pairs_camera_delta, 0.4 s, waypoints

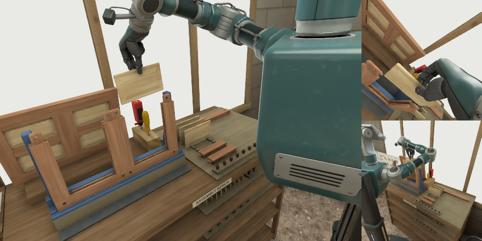R -140 -163 668, 17 82 55, -73 -27 63, 3, tips 14 36 125, 22 55 125, 4 52 125, -10 43 56, -22 41 51. Base. Camera 567, -8 -90 -43

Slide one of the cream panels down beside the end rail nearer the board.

position x=+0 y=+2 z=+0 rotation rx=-1.3 ry=+0.2 rz=+1.6 grip=-3 thumb thumb_x=-3 thumb_y=+21 thumb_z=-8 index index_x=-1 index_y=-9 index_z=-4 middle middle_x=+1 middle_y=-11 middle_z=-6 ring ring_x=+0 ring_y=+0 ring_z=+0 little little_x=+1 little_y=-1 little_z=+0 | base forward=+0 left=+0 turn_left=+0.0
